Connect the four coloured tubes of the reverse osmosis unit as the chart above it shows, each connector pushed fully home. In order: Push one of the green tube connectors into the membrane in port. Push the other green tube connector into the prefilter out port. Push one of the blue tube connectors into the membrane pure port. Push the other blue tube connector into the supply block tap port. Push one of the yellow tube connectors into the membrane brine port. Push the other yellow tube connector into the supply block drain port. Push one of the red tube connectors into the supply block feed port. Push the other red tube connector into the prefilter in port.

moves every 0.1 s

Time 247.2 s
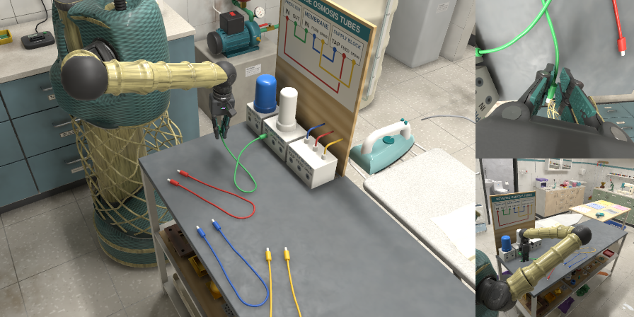C541 R489751577493600499401493486014e408651503

R520492519500546504500e523483519
R521500519501545503500e523486518
R520507518501543502500e522490517
R520513518501538502500e523495515
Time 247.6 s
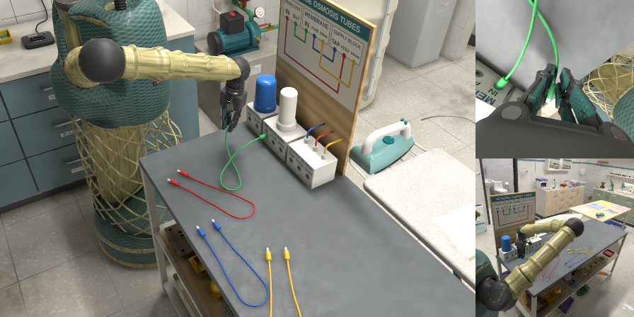C541 R497750585490599506415488551014e419645511

R519517517502532501500
R517518514502526501500
R514518512501521500500
R511516509501514500500
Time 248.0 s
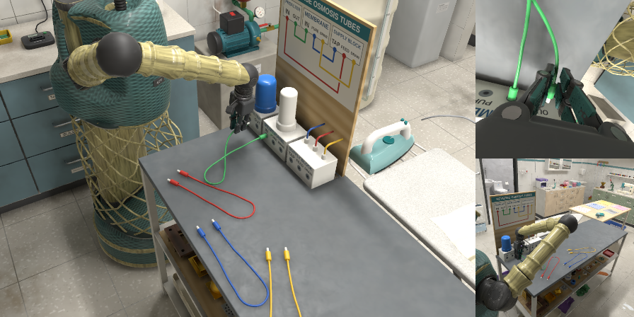C541 R505758591491599512442485580014e428644517

R509514507501509500500e512506503
R507510504e508506501
R505506503500502499500e506503502
hold
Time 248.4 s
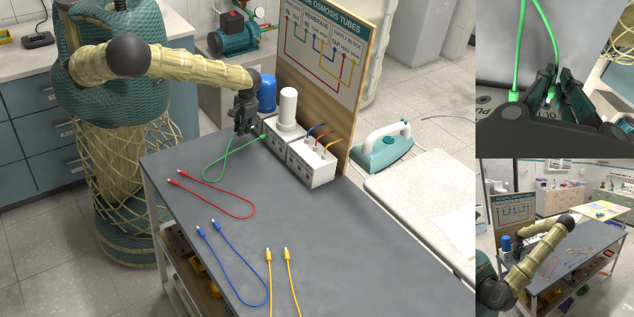C541 R508763593492599514450484585014e432646518

R500500501500500500500
hold
R500500500
R501500501
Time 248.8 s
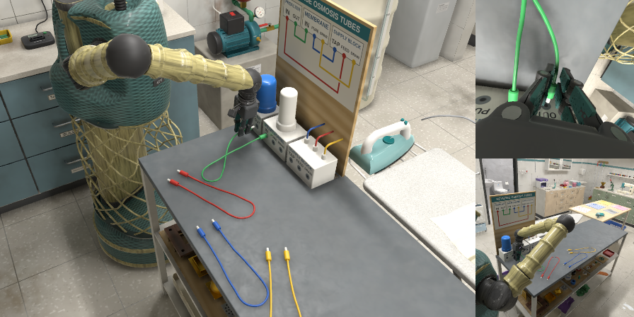C541 R508763593492599514450484585014e432647518

R503501502
R505502503
R506502503
R505500503
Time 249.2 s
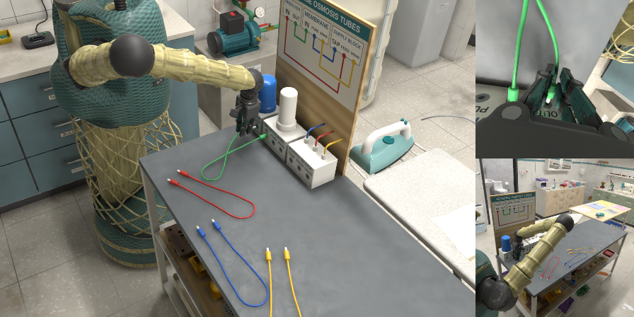C541 R510763594492599514450484585014e434647519

R504499503
R504500503
R505500504
R506500504
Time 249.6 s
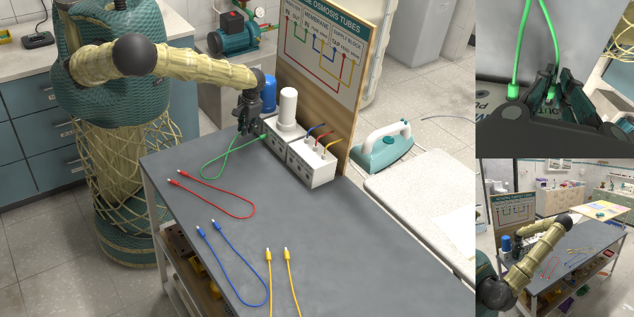C541 R511763595492599514450484585014e436647520

R509500505
R510500506
R508500505
R508500505
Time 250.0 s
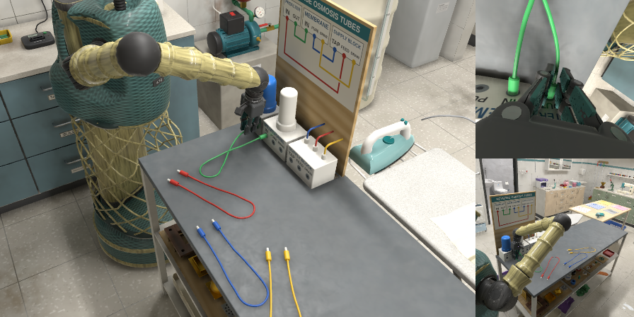C541 R514763597492599514450484585014e439647522

hold
hold
R502500501e498502497
R499500499e496502495
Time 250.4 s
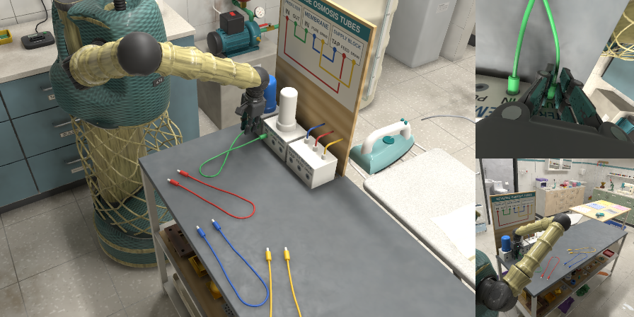C541 R514763597492599513450484585014e439648522

Re496501496
hold
R499500500
hold
R499500500500500500520
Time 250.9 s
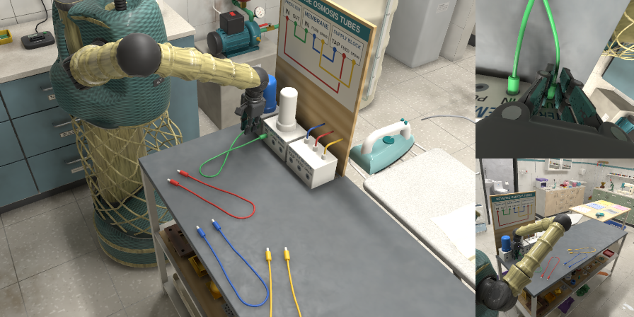C541 R514763597492599514450484585014e438648522

hold
hold
hold
R500499500500500500506
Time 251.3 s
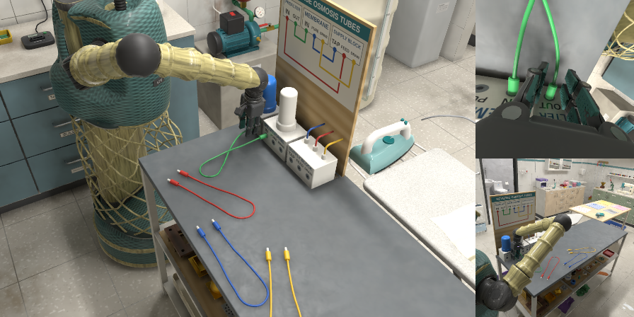C541 R514763597492599514450484585034e438648521

R500495500
R499491499
R497485497500498500500
R495480493499495500500
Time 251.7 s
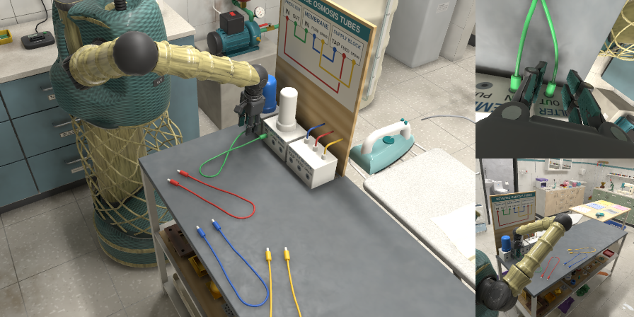C541 R513760596492599514449484584040e436646521

R494477486499493499500e482495491
R492477480499490499500
R490477471499487500500
R488478464499485500500e470501481
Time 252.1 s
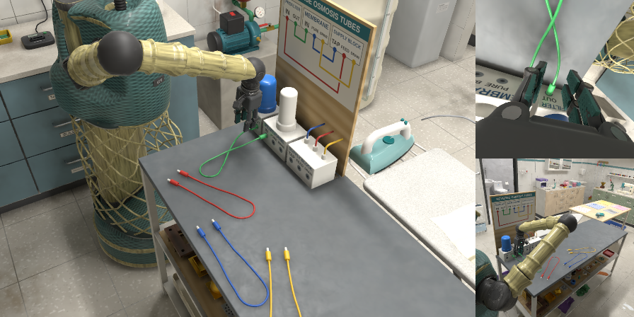C541 R510750587492599511437486576040e426644516

R487481457499483499500e465506477
R485486450499480499500e464509477
R485493445498479499500e463513476
R485497442498478499500e462516476
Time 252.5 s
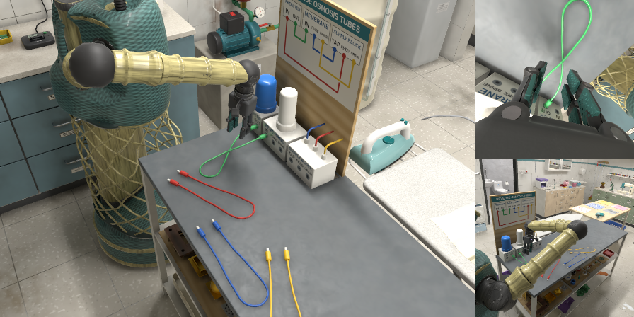C541 R504743566491599507418489555040e410648506

R484500440498478498500e461517477
R483501439498478498500e461517479
R483501440499478499500e463517482
R484501440499478499500e463518484
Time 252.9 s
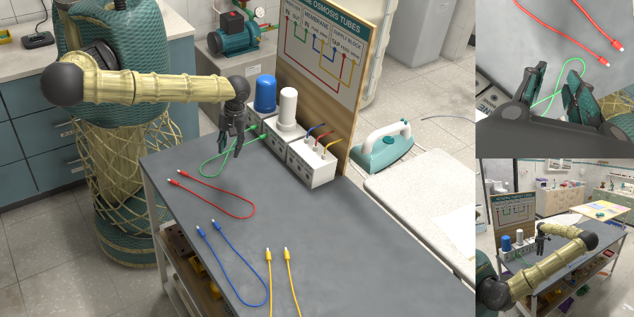C541 R497743544492600503405492529040e393656496

R485500440499479498500e463518486
R485500440499479498500e464519487
R484501440499478498500e466519489
R485503441499478498500e469517491
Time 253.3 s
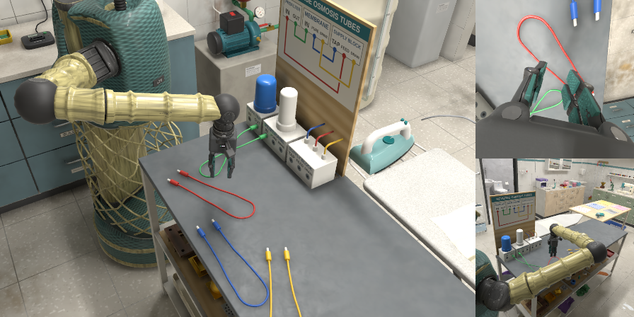C541 R490743514495600501400495493040e377664490

R485506442499479498500e471518492
R486509445500480498500e475519493
R487513449500482498500e479519494
R488515454499484498500e484517495
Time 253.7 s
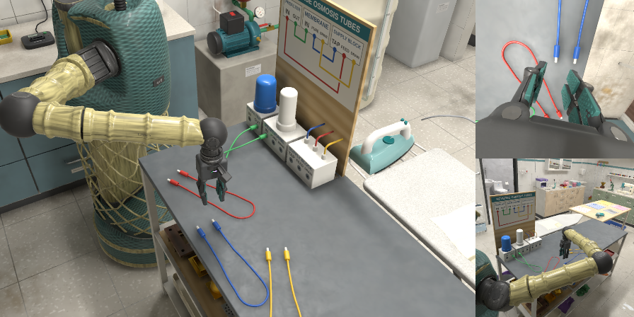C541 R484747490498600501407499464040e366672487

R490516462499487499500e488514496
R492515470500490499500
R495514477500493499500
R496513483499495499500
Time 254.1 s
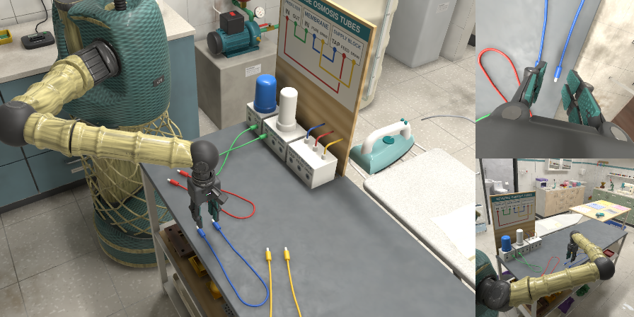C541 R481753477500600501413500451040e362678486

R497510490
R498505495
R500502498
hold
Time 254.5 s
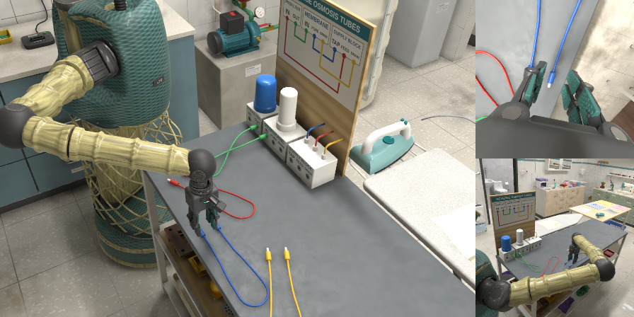C541 R479757473500600500415500448040e361679485

hold
R500499501
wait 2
R500499501
hold
R501499502
R501499501
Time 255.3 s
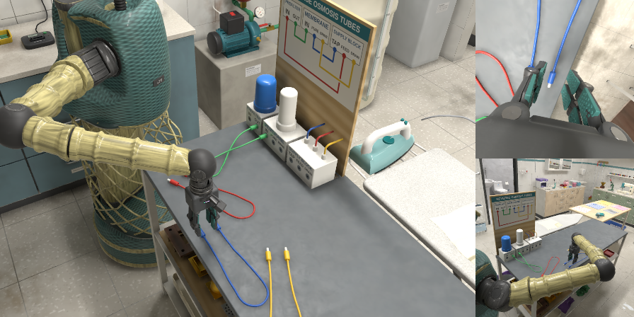C541 R479757473500600500415500448040e362679485

hold
hold
R500504501500500500490
R500510501
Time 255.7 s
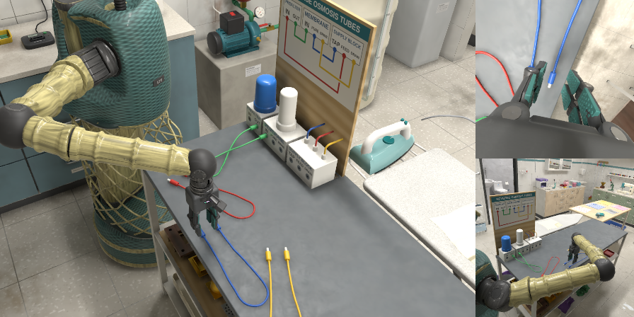C541 R480757473500600500415500448039e362679485

R500516501500499501500
R500520501e501508498
R500521500e501509498
R500520500e501508498
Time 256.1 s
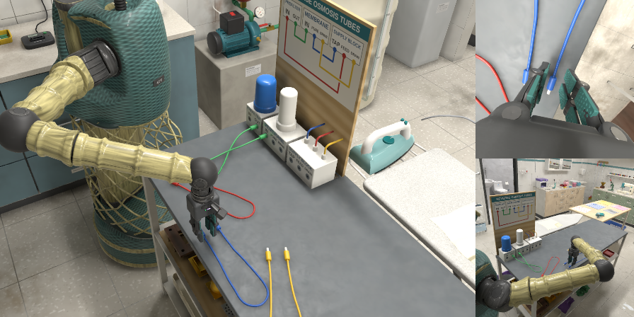C541 R480765473500600500415500447030e363682484

R500516501
R500511501
R500505501
hold
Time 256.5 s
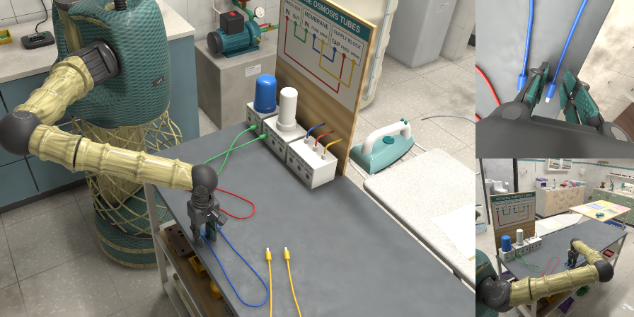C541 R480771473499600500415500447030e364683484

hold
R500499500500500500470
hold
hold
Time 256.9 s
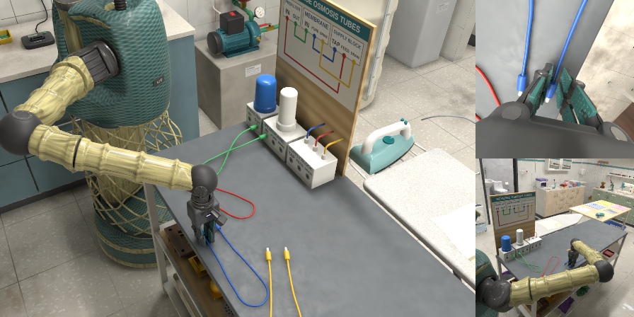C541 R479771473500600500415500447014e364684484

hold
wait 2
R501495502
R501490503500501500500
R502482505500504500500
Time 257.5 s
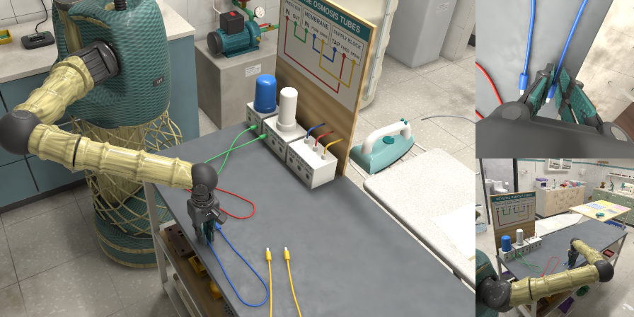C541 R480769473500600500415500448014e364683484

R503476508500507500500
R505470512500510500500e500489503
R507466516500513500500e502488503
R510463523500517500500e506484504
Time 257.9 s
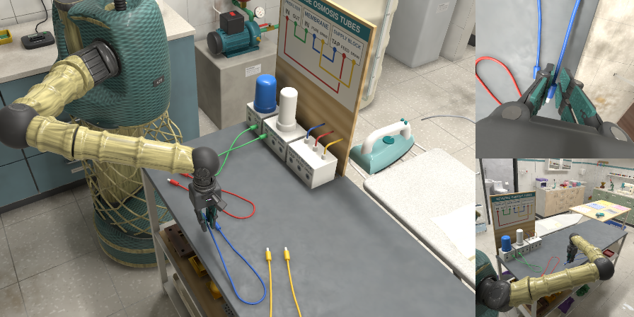C541 R481757478500600500408500461014e363678485

R513462530500520500500e510481505
R516466537500523501500
R518471542500526501500
R521478547500527500500
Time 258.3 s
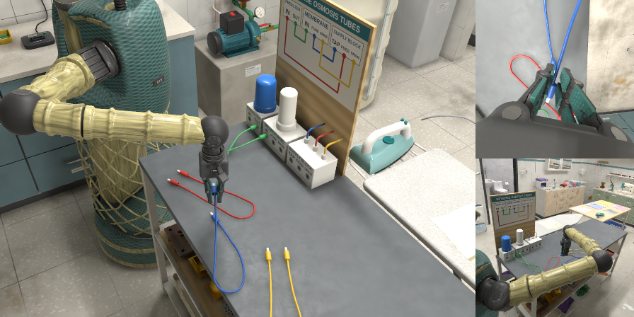C541 R488742493500600500400500495014e369668488

R522485552501526500500e525480508
R523491555501526500500e529482509
R523496557500527500500e532481511
R524499558500528500500e535480513
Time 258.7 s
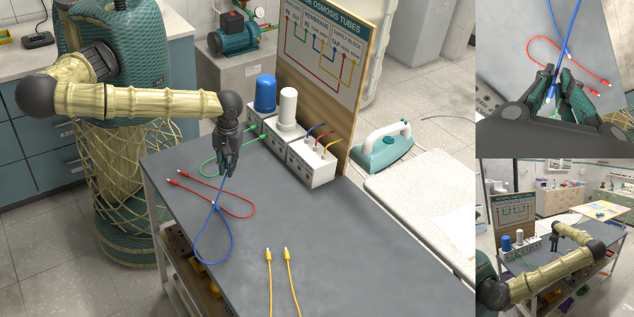C541 R497738516500600500406500534014e382659493

R524501558501527500500e537480515
R524505557501525499500e539481517
R523509556500524499500e540483518
R522515552500522500500e541487518
